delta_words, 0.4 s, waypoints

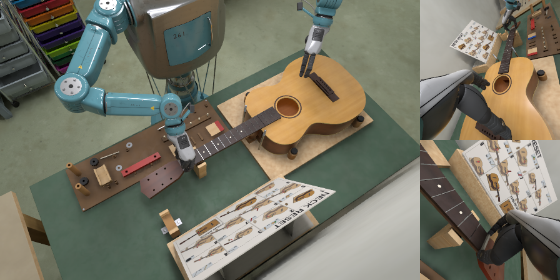R -92 965 393, -22 97 -14, 52 -1 -85, 26, tips 15 18 124, 15 73 125, 7 45 63. L 352 860 752, 0 100 0, 23 0 97, 96, tips 15 12 123, 21 -106 124, 4 -106 125. Base. Camera 1089, 0 89 45, 100 0 0

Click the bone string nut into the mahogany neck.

R down 8 close 15t501511499i501490499m500500500 L right 0 B500500500
